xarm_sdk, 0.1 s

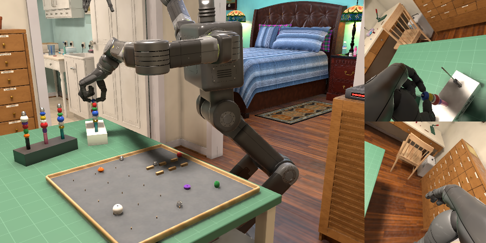R 417 -371 478, 0 0 -100, 100 0 0, 96, tips 15 -12 123, 21 106 124, 4 106 125, -13 107 122, -28 104 102. L 479 49 132, 0 0 -100, -94 34 0, 8, tips 18 -30 106, 18 -62 108, 7 -45 63, -10 -43 56, -22 -41 51. Base. Camera 479 1350 423, -24 -93 -28, -97 26 -1
right.set_servo_cartesian([417.4, -371.0, 478.2, 179.9, -0.2, 90.0])
right.set_gripper_position(850)
right.move_thumb(14.9, -12.0, 123.1)
right.move_index(21.1, 105.6, 124.2)
right.move_middle(3.9, 106.3, 125.3)
right.move_ring(-12.5, 106.7, 121.6)
right.move_little(-28.2, 104.4, 102.2)
left.set_servo_cartesian([478.7, 49.3, 132.3, -179.9, 0.2, -109.6])
left.set_gripper_position(73)
left.move_thumb(17.9, -30.5, 106.4)
left.move_index(17.8, -62.2, 108.2)
left.move_middle(6.7, -45.2, 62.5)
left.move_ring(-9.9, -42.9, 55.8)
left.move_little(-21.7, -41.2, 51.0)
base.move(0.0, 0.0, 0.0)

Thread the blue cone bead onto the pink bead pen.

right.set_servo_cartesian([417.5, -371.1, 478.1, 179.8, -0.1, 90.0])
left.set_servo_cartesian([478.7, 49.3, 132.4, -179.9, 0.3, -109.6])
left.set_gripper_position(117)
left.move_thumb(17.9, -26.5, 106.4)
left.move_index(17.8, -67.2, 108.1)
left.move_middle(6.7, -44.2, 66.5)
left.move_ring(-9.9, -41.9, 59.8)
left.move_little(-21.7, -41.3, 53.0)
base.move(-0.2, 0.2, 0.0)
